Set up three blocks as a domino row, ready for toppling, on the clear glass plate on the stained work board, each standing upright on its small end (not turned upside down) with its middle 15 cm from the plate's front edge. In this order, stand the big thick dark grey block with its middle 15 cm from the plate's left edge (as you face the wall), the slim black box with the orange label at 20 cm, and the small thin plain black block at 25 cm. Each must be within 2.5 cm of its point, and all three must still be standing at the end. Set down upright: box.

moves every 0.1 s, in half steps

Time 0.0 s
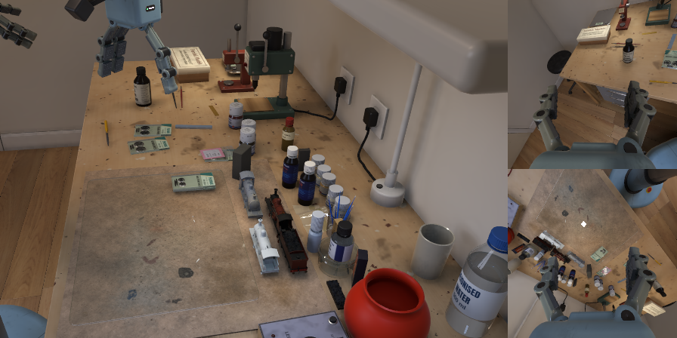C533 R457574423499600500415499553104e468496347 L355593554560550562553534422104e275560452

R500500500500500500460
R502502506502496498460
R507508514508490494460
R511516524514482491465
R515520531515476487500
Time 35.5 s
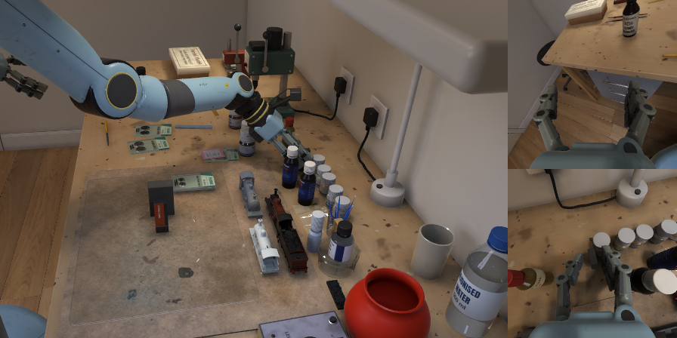C533 R534641485572569501502500400027e442578428 L355628554560550562552534422104e275595452

hold
hold
hold
R500498500
R498482500
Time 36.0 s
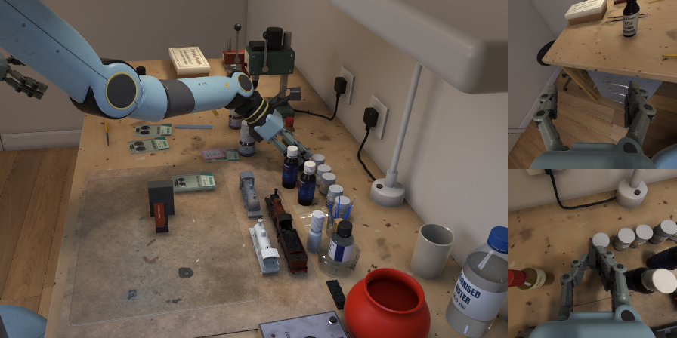C533 R534641485572569501502500400011e442578428 L355628554560550562552534422104e275595452

R494460498
R488440499
R484436499
R486444499
R490460498
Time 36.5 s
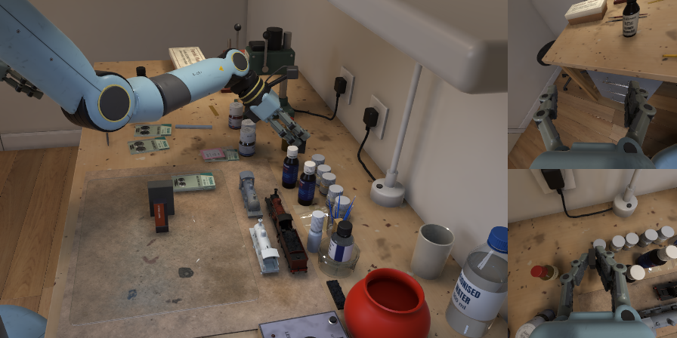C533 R531627485572569501502500400011e440582422 L355628554560550562552534422104e275595452

R496480500
R498494500
hold
hold
R489484484
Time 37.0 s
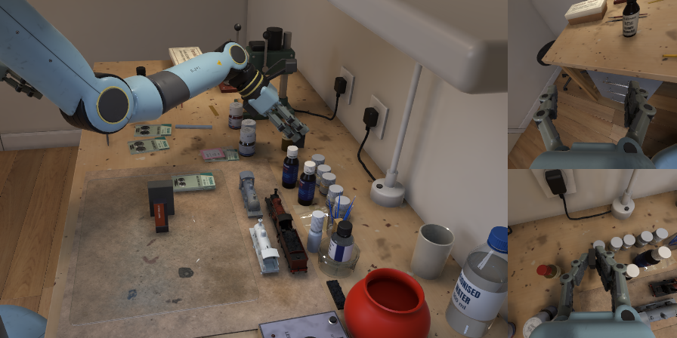C533 R530625485572569501502500400011e440582422 L355628554560550562552534422104e275595452

R475466469500498500500
R460450454500496500500
R452440444500496500500
R445440436500496500500
R443448432500496500500
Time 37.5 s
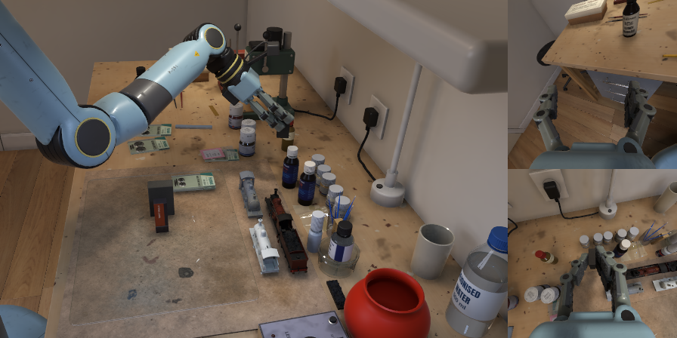C533 R520612473572569504505500400011e436589405 L355628554560550562552534422104e275595453

R439460426498496500500
R435470425498494502500
R433482423500494502500
R433490421500494500500
R431496419498494500500
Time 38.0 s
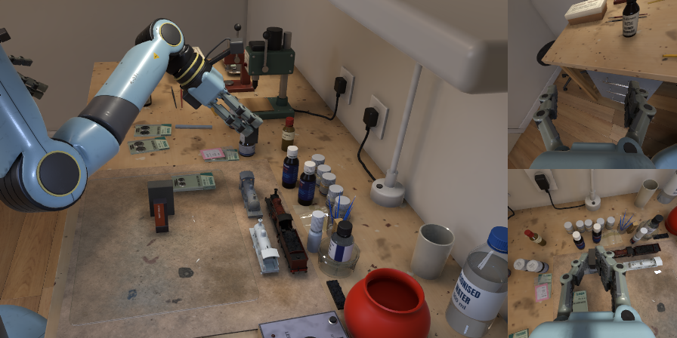C533 R501605451572569508511500401011e433589378 L355628554560550562552534422104e275595453

R431500419498494502500
R431508421500496502500
R433518421500496500500
R435530425500494500500
R437542429500494502500
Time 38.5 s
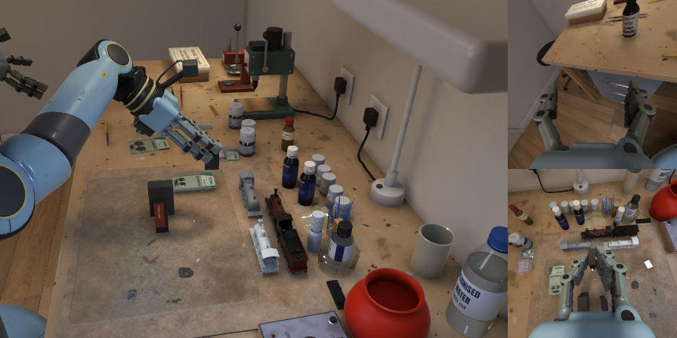C533 R483609430571569512516500401011e429578348 L355628554560550562552534422104e275595453

R441554432500494502500
R445564436
R448572442498496500500
R450574446498496500500
R456568452500496502500
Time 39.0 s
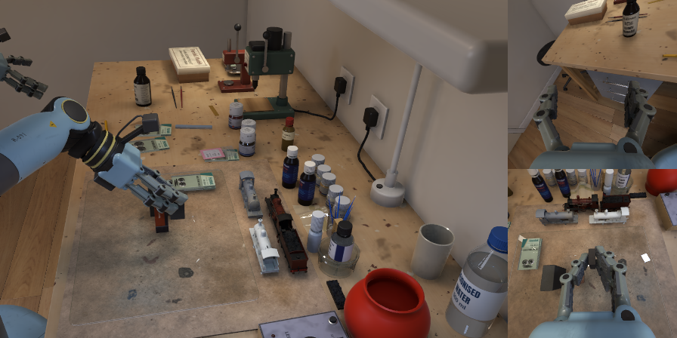C533 R469627414571569514520500402011e410571332 L355628554560550562552534422104e275595452

R464562457
R475552469
R483542481
R492530490
R496520498
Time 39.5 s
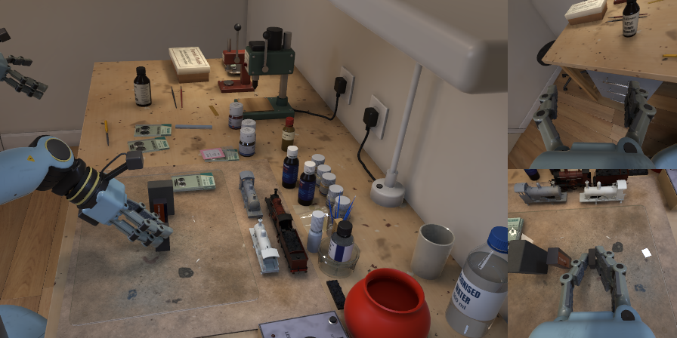C533 R464638408570570515520500402011e398570330 L355628554560550562552534422104e275595452

R500510502
R500510500
hold
hold
R500510500500500504511
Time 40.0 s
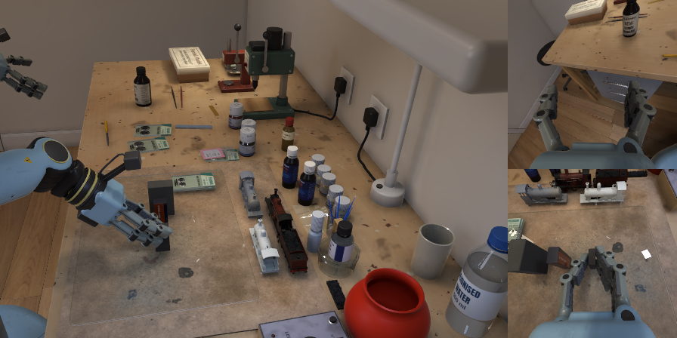C533 R464638408571569515520500402011e397571331 L355628554560550562553534422104e275595452

hold
hold
hold
R498494500
R490480498
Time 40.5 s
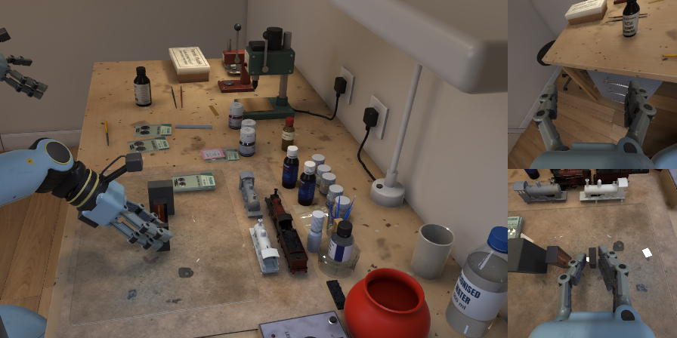C533 R464639408570570515520500402022e397571331 L355628554560550562552534422104e275595452

R482462495
R476442493
R484434491
R524444489
R566458489
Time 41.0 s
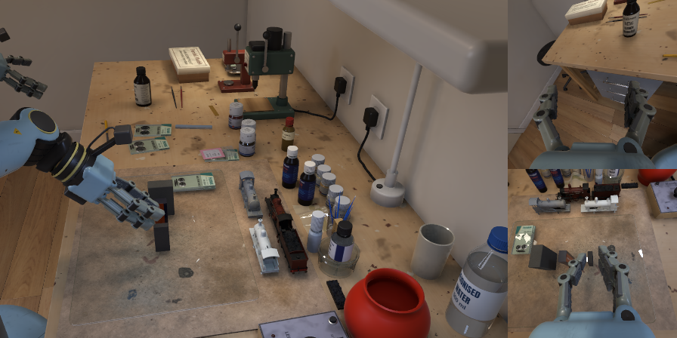C533 R463625406570570515521501402022e405562324 L355628554560550562553534422104e275595452

R586470490
R582474493500500498540
R562478495500500498540
R542484496498500498540
R522492497498502500540
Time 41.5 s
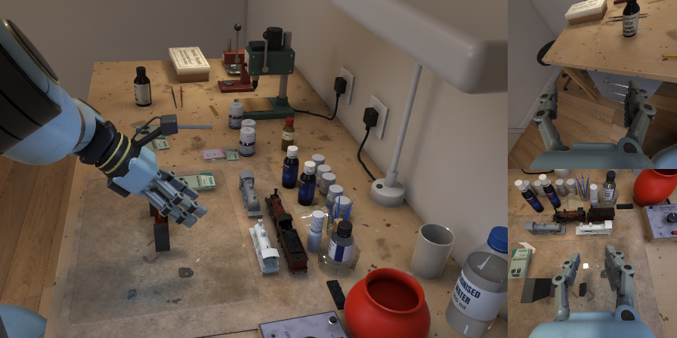C533 R480620404570570515521500402051e451537330 L355628554560550562553534422104e275595452

R508498498500502500540
R502498498500500500527
hold
hold
hold
